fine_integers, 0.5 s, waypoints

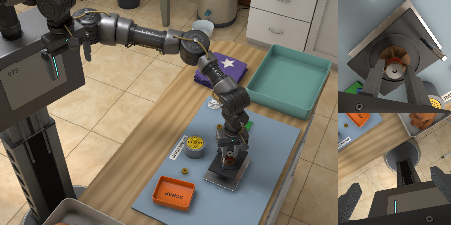R 314 38 1473, 0 0 -100, 0 -100 0, 110. L 592 472 959, 0 0 -100, -58 -82 0, 33. Base. Camera 1213 -418 2281, -51 47 -72, 69 73 -1
31420,3780,147329,31414,0,-12,11000,59196,47182,95912,-29935,9495,-27,3266,0,0,0

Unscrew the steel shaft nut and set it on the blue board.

31418,3755,147322,31414,2,-24,11000,59181,47179,95884,-19269,24830,-32,3266,-3,0,0
